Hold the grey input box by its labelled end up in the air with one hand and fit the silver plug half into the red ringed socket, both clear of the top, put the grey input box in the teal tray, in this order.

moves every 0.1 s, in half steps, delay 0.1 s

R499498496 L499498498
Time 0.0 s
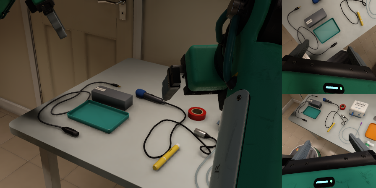C528 R527550348492566575599499512110e506578245 L445562459543590501528488405110e359576485

R499502496 L499502498
R499512498e501514502 L497512497e500512500
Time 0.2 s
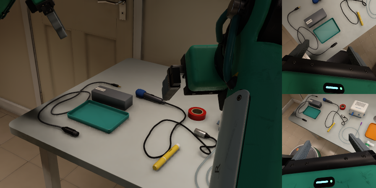C528 R527550348492566575599499512110e506578245 L446562459543590501528488405110e359576485

R497526499e501528502 L497524497e501526502
R497538499e501542502 L499536498e503538501
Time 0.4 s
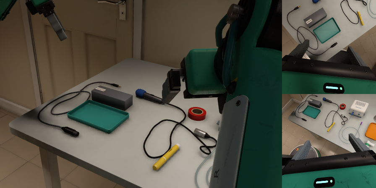C528 R527553348492566575599499512110e506581245 L445565459543590501528488405110e359579485

R499548498e497548499 L499546498e497544499
R499552496e497550497 L499552496e496550495
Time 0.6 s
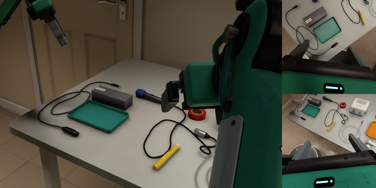C528 R527558348492566575599499512110e506586245 L446570459543590501528488405110e359583484

R497544497e499544498 L497544497e497544499
R497540497e500542500 L499540498e501540502
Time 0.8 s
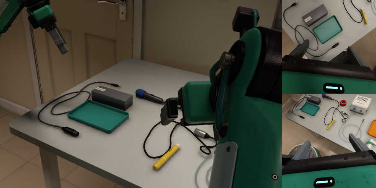C528 R527563348492566575599499512110e506590244 L445575459543590501528488405110e358589484

R499542498e501544502 L499542498e501540502
R499542498e501546502 L499542498e501542502
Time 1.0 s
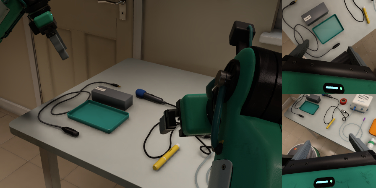C528 R527567348492566575599499512110e506595244 L446579459543590501528488405110e358593484

R499540498e501544502 L497540497e501542502
R497542497e500546500 L497542497e501542502
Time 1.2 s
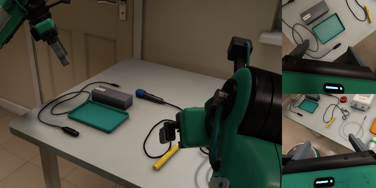C528 R527572348492566575599499512110e506600244 L445584459543590501528488405110e358598484

R497544497e500546500 L499542496e501544502
R499544496e500546500 L499542498e503542501
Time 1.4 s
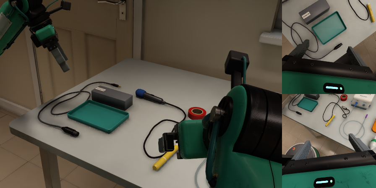C528 R527577348492566575599499512110e506604244 L445589459543590501528488405110e358602484

R499542498e501544502 L499540498e501542502
R499542498e501544502 L497540499e500542500
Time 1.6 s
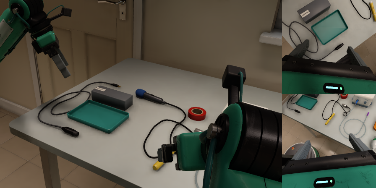C528 R527581348492566575599499512110e506609244 L446593459543590501528488405110e359607484

R497536499e501540502 L497536499e503538501
R499526496e504534505 L499526498e507528506
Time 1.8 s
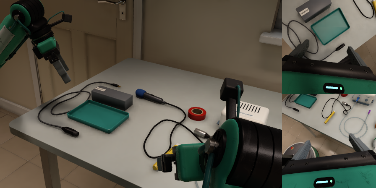C528 R527586348492566575599499512110e506613244 L445597459543590501528488405110e359611484

L499512496
R499502498
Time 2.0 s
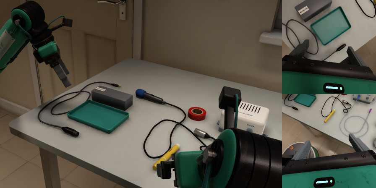C528 R527587348491566575599499512110e506616245 L445599459543590501528488405110e359613485

hold
hold
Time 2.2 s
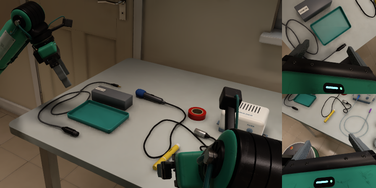C528 R527587348492566575599499512110e507615245 L445599459543590501528488405110e359613485

hold
R503506518 L505502509500506496500
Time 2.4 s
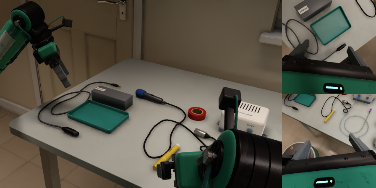C528 R527587348492566575599499512110e506615245 L445599459543590501528488405110e359613485

R510512541502498499500 L514504520501512491500
R516520569503498501500 L521510533502520489500
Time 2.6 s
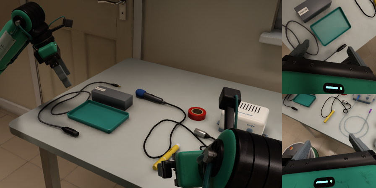C528 R528588352491565575599499513110e507616248 L447600461546589499524487404110e358615484

R519524583503498501500 L526512539503526486462
R522528595504496500500 L533514545504530481500
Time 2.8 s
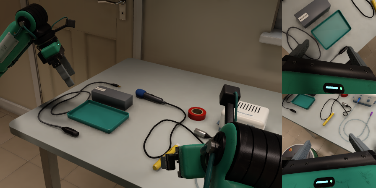C528 R531591361490565575599500514110e508616255 L450601465549587496514487402104e357619482

R524528600 L533514547503530480500
R525530604504498500500 L534514549505532479500
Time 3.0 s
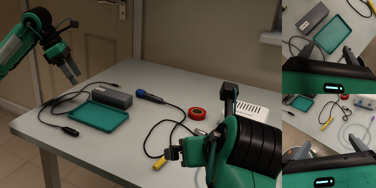C528 R533594372489564576599500515110e510616263 L453603470555583491502487401072e357622480

R523530605504498500460 L534514549505532479500
R525532604504498500460 L533514547503532480500
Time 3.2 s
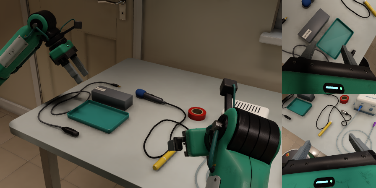C528 R536597383487563577599500516110e510616271 L457604476559579485490489401072e357625479

R525530604504496499460e496496594 L531514548503532480500
R525528604504496499469 L531516548503532480500
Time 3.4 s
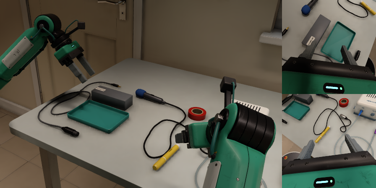C528 R539601394486562577598500518070e510616281 L461606481563575478477491403072e358627478

R523528605504498500500 L531520546503530480500
R525530604504498500500 L525528537504528481500
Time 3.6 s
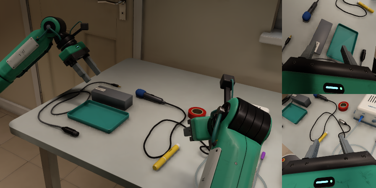C528 R542604405485561578598500519058e509614290 L464608486565570472466494406072e359628478

R525532602504498500500 L520536529504526483500e503512497
R525532602504498500500 L514538518503520486500
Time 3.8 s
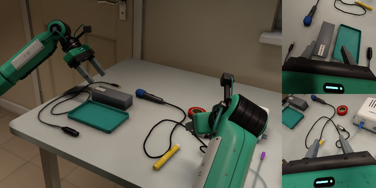C528 R544607416483560578598500520058e507611300 L466612489566567466457497410072e359629478

R523536598504498500500 L507532512503514490500
R520542585504498499500 L501516504
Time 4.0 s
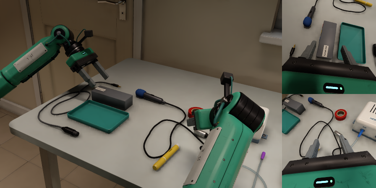C528 R547611426482559579598501522058e504607311 L468616491567565463452500412072e359631477

R515550567504498499500 L500504500
R512544547 L499498496500500500500
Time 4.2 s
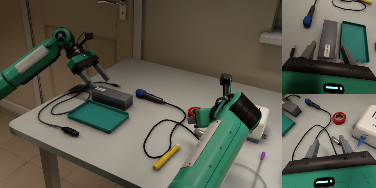C528 R549617434481558579597500523058e501604320 L468617491567564463451500413072e359631477

R507536534502500499500
R504518516502500499500
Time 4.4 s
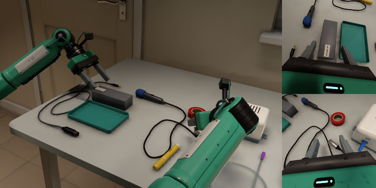C528 R550621438481558579597500523058e498601326 L468617491567564463451500413072e359631477

R499506503
hold
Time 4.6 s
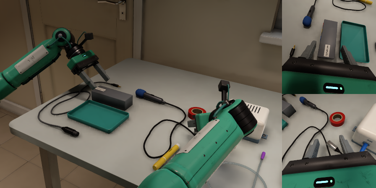C528 R550622439481557580597500523058e497600327 L468617491567564463451500413072e359631477

hold
L499498498
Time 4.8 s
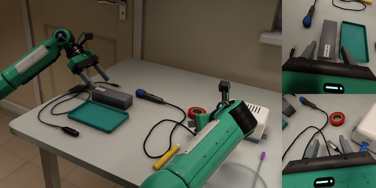C528 R550622439481557580597500523058e497600327 L468617491567564463451500413072e359631477

hold
L499496498
R495496493 L499494496
hold
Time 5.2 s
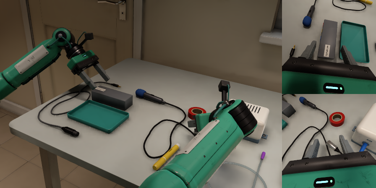C528 R550622439481557580597500523058e497601326 L468617491567564463451500413072e359631477

R496496495
hold
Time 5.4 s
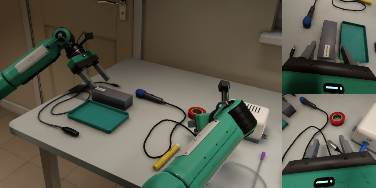C528 R550622438481557580597500523058e498601326 L468616491567564463451500413072e359631477

hold
R504508499 L504514499
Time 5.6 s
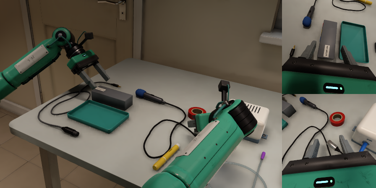C528 R550621438481557580597500523058e498601326 L468617491567564463451500413072e359631477

R509518501500500500495 L507530497500500500493
R507530502 L507544497
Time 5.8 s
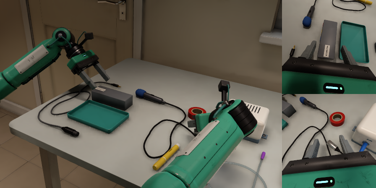C528 R551623439481557580597500523056e496599328 L468619491567564463451500413069e359632477

R499532498 L501546497
R496530495 L499540496
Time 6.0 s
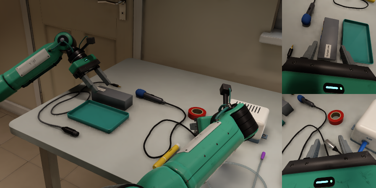C528 R552626439481557580597500523053e495599330 L469624491567564462451500413065e359634475

R498522494 L499528498
R496510495 L499516498
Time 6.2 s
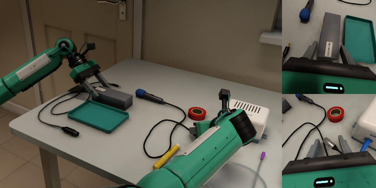C528 R552629439481557580597500523053e495600330 L469628491567564462451500413065e358636474

hold
hold
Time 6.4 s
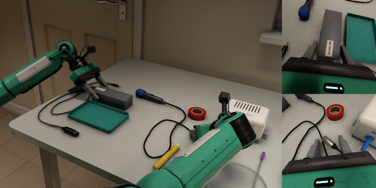C528 R552631439481557580597500523053e495601330 L469630491567564462451500413065e358636473

R499498496500500500460 L499496498500500500460
R499498496500500500460 L499496498500500500460
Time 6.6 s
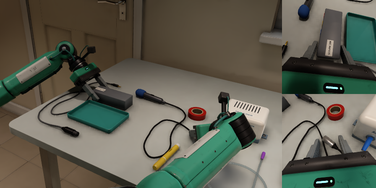C528 R552631439481557580597500523053e495600330 L469629491567564463451500413065e358636473

R495496498500500500460 L497496499500500500460
R494496496500500500490 L497496497500500500490
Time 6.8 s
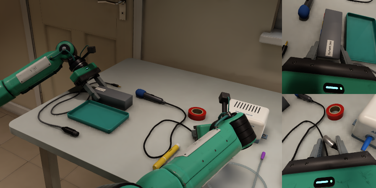C528 R552631439481558580597500523020e495600331 L469629491567564462451500413055e358636473

R496498495502500499491 L499496496500500500490
R496498495502500499491 L499496498500500500490
